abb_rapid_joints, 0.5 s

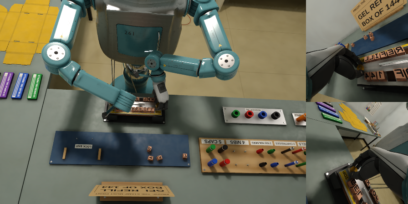R joints 90 14 -103 83 110 -104 -139, 391 -111 85, -2 -2 -100, -88 -47 3, 18, tips 15 30 125, 24 64 125, 7 64 125. L joints 91 22 -111 128 45 -105 138, 390 104 85, 2 1 -100, -88 -47 -3, 18, tips 15 -29 124, 24 -62 126, 6 -62 126. Torso joints 307. Base. Camera 860 -15 1017, -46 9 -89, 0 100 10
T_ROB_R: MoveAbsJ [90.0,14.2,-102.6,82.7,109.8,-104.4,-138.5], vmax, fine, tool0;
T_ROB_R: g_MoveTo 18.4;
T_ROB_R: Set_thumb [14.7,30.3,124.9];
T_ROB_R: Set_index [23.9,63.5,125.1];
T_ROB_R: Set_middle [6.7,63.9,125.3];
T_ROB_L: MoveAbsJ [91.3,21.6,-111.0,128.3,45.3,-104.7,138.2], vmax, fine, tool0;
T_ROB_L: g_MoveTo 17.7;
T_ROB_L: Set_thumb [15.1,-29.4,124.5];
T_ROB_L: Set_index [24.0,-61.8,126.0];
T_ROB_L: Set_middle [6.4,-62.4,125.6];
Set_torso [307.4];
Set_base [0.0,0.0,0.0];

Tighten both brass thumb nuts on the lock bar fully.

T_ROB_R: MoveAbsJ [89.6,15.0,-102.0,82.4,110.7,-103.6,-136.1], vmax, fine, tool0;
T_ROB_R: g_MoveTo 0.5;
T_ROB_R: Set_thumb [16.8,51.4,118.1];
T_ROB_R: Set_index [22.1,54.3,122.3];
T_ROB_R: Set_middle [5.7,55.2,122.3];
T_ROB_L: MoveAbsJ [91.9,22.1,-112.1,129.2,43.9,-103.3,136.1], vmax, fine, tool0;
T_ROB_L: g_MoveTo 0.6;
T_ROB_L: Set_thumb [18.1,-54.5,114.3];
T_ROB_L: Set_index [21.0,-46.8,120.6];
T_ROB_L: Set_middle [5.8,-49.2,119.8];
